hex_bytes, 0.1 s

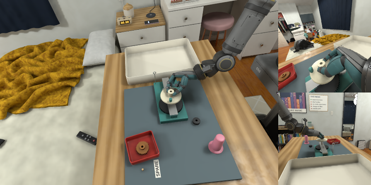R 59 517 441, -58 58 -58, -70 1 71, 8, tips 13 24 104, 14 53 105, 5 38 53. Base. Camera 634, -10 75 66, 99 14 0

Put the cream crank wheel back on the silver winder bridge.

7DA7F981E800800800FFF800800800800800800800800800800800800
